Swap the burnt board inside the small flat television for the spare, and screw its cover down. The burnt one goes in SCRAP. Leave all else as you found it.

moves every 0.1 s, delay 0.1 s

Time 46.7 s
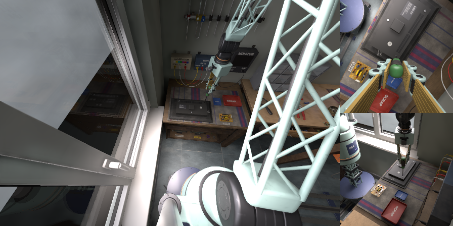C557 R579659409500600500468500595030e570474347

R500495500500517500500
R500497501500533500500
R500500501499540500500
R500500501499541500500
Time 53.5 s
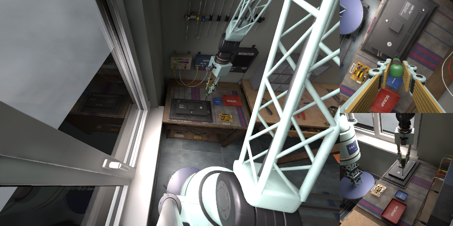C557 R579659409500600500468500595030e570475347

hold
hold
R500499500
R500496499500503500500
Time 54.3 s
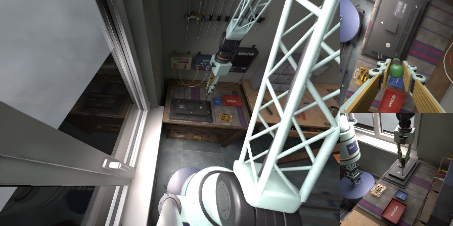C557 R579658409500600500500500600030e570474346

R500500501500541500500
R500500501500541500500
R500500501500541500500
R500499500500542500500
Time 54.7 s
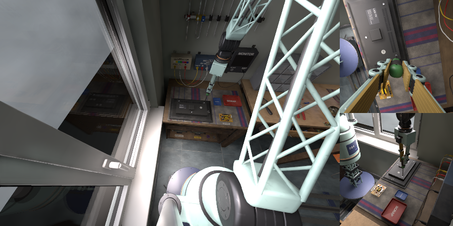C557 R579658409500600500558500581030e570474346

R500499500500542500500
R500500501500541500500
R501500501500541500500
R501500500500541500500
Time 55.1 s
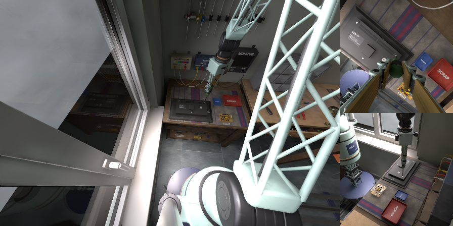C557 R579658410500600500595500532030e570474346

R501500500500542500500
R501500500500541500500
R501500500500541500500
R501499500500541500500
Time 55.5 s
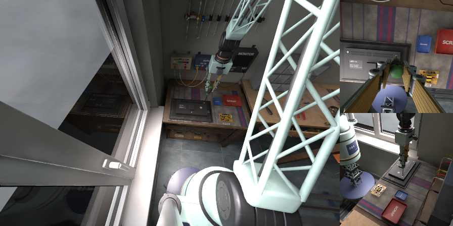C557 R579658410500600500597500478030e570474346

R500499500500542500500
R500500500500542500500
R500500500500541500500
R501500500500541500500
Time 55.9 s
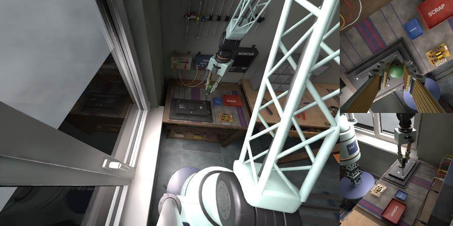C557 R580658410500600500560500420030e570474347

R501500499500542500500
R501500499500542500500
R500500499501541500500
R500499499501541500500
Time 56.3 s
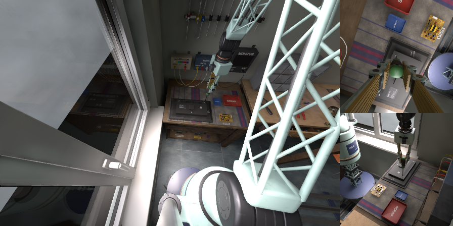C557 R580658409500600500502500400030e570474346

R500499499500541500500
R500500499499541501500
R500501499500541501500
R500500500500542500500
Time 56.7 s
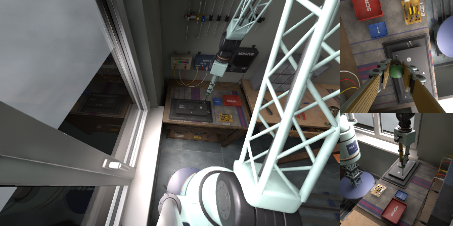C557 R580658409500600500443500418030e571474346

R499499500500542500500
R499500500500541500500
R499502499500541500500
R499503499500531500500
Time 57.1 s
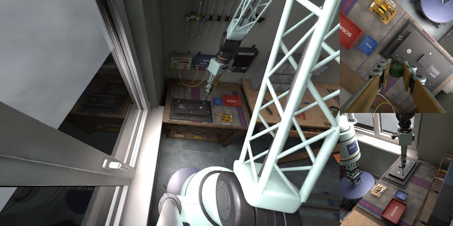C557 R580658409500600500406500466030e571474346

R500505500500511500500
R501504500500490500500
R501502500500472500500
R501502500500462499500
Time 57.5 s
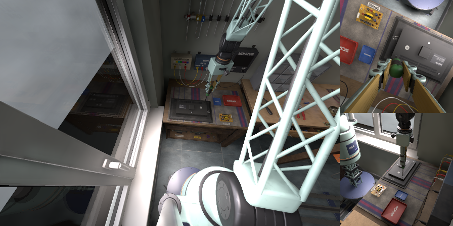C557 R580659409499600500404499473030e571475347

R500502500500458499500
R500503501500458499500
R501502501500458500500
R501502501500458500500
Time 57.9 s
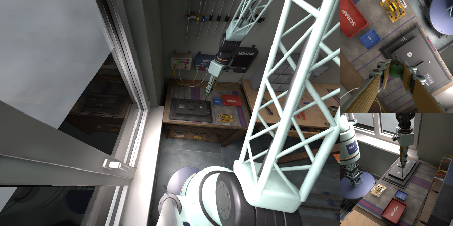C557 R580659409500600499436500423030e571475347

R500502500501458500500
R500502500501458500500
R500502501500458499500
R500503501500458500500
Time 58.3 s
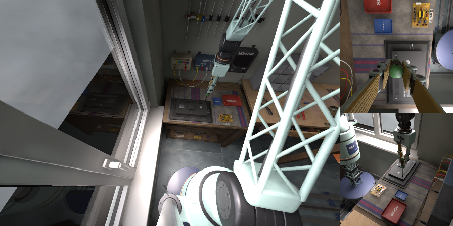C557 R580659409500600500493500400030e571475347

R499503501500458500500
R500502500501458500500
R499502501500458500500
R499502501500458500500
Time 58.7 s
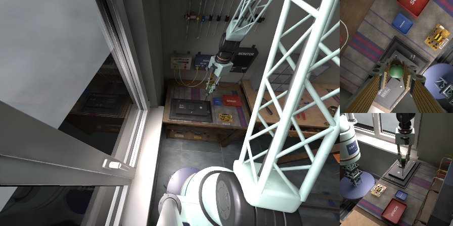C557 R580659410500600500552500415030e571475347

R499502501500458500500
R499502500501458500500
R500502500501458500500
R499502500500458500500
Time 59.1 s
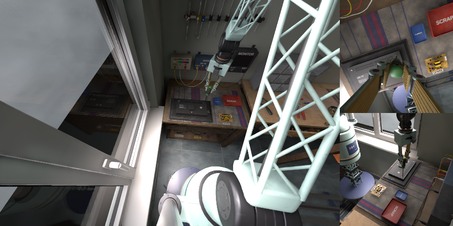C557 R579659410500600500592500461030e570475347

R499503500500458500500
R499503500500458500500
R499502499500458500500
R500503500500458500500
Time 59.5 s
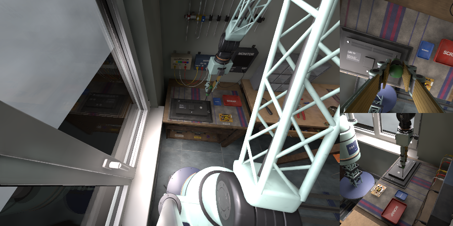C557 R579659410500600500598500522030e570475347

R500503499500458500500
R500503499500458500500
R499503499500458500500
R499503499500458500500
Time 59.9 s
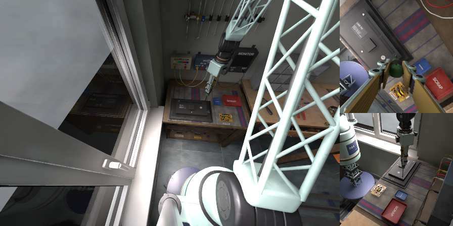C557 R579659410500600500567500574030e570475347

R500503499500458500500
R500503499500458500500
R500503499500459500500
R500503499500458500500
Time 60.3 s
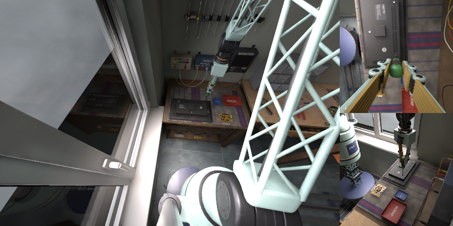C557 R579659409500600500512500599030e570474347

R501502499500461500500
R501502499500475500500
hold
hold
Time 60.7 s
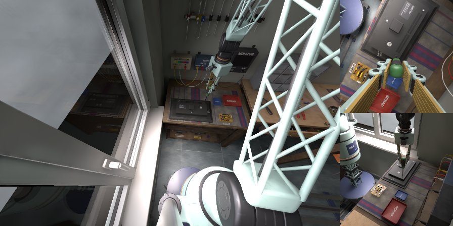C557 R579659409499600500468500595030e570474347

hold
R500499500
R500496500500502500500
R500495500500517500500
